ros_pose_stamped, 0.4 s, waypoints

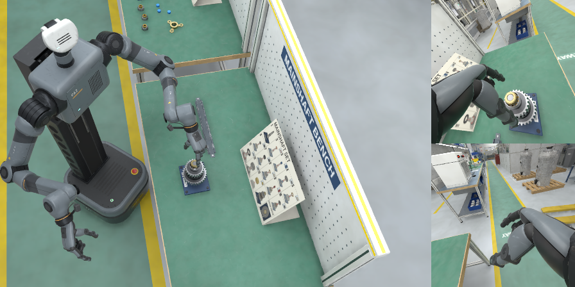R 515 -502 317, 62 25 -74, 29 -95 -8, 48, tips 17 2 124, 28 90 125, 6 44 75, -13 40 66. L 609 81 232, -4 -14 -99, -95 31 0, 61, tips 16 6 124, 28 -99 125, 6 -44 75, -13 -41 66. Base. Camera 1062 -663 1922, -21 44 -87, 85 52 6
right_pose: {position: {x: 0.5151, y: -0.5025, z: 0.3166}, orientation: {x: -0.925, y: -0.125, z: -0.347, w: 0.090}}
right_gripper: {position: 0.0483}
right_thumb: {thumb_x: 0.0169, thumb_y: 0.0023, thumb_z: 0.1238}
right_index: {index_x: 0.0275, index_y: 0.0902, index_z: 0.1254}
right_middle: {middle_x: 0.0056, middle_y: 0.0440, middle_z: 0.0748}
right_ring: {ring_x: -0.0131, ring_y: 0.0405, ring_z: 0.0664}
left_pose: {position: {x: 0.6087, y: 0.0811, z: 0.2323}, orientation: {x: 0.586, y: -0.807, z: 0.045, w: 0.060}}
left_gripper: {position: 0.0612}
left_thumb: {thumb_x: 0.0164, thumb_y: 0.0064, thumb_z: 0.1238}
left_index: {index_x: 0.0283, index_y: -0.0989, index_z: 0.1255}
left_middle: {middle_x: 0.0056, middle_y: -0.0438, middle_z: 0.0748}
left_ring: {ring_x: -0.0131, ring_y: -0.0406, ring_z: 0.0664}
base: {forward: 0.0000, left: 0.0000, turn_left: 0.000}

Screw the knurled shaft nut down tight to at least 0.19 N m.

right_pose: {position: {x: 0.5145, y: -0.5021, z: 0.3171}, orientation: {x: -0.925, y: -0.125, z: -0.347, w: 0.090}}
right_gripper: {position: 0.0484}
right_thumb: {thumb_x: 0.0169, thumb_y: 0.0020, thumb_z: 0.1238}
right_index: {index_x: 0.0274, index_y: 0.0906, index_z: 0.1253}
right_middle: {middle_x: 0.0056, middle_y: 0.0440, middle_z: 0.0749}
right_ring: {ring_x: -0.0133, ring_y: 0.0405, ring_z: 0.0661}
left_pose: {position: {x: 0.5612, y: 0.0943, z: 0.2489}, orientation: {x: 0.586, y: -0.807, z: 0.044, w: 0.061}}
left_gripper: {position: 0.0615}
left_thumb: {thumb_x: 0.0165, thumb_y: 0.0065, thumb_z: 0.1242}
left_index: {index_x: 0.0282, index_y: -0.0992, index_z: 0.1258}
left_middle: {middle_x: 0.0056, middle_y: -0.0441, middle_z: 0.0743}
left_ring: {ring_x: -0.0133, ring_y: -0.0408, ring_z: 0.0658}
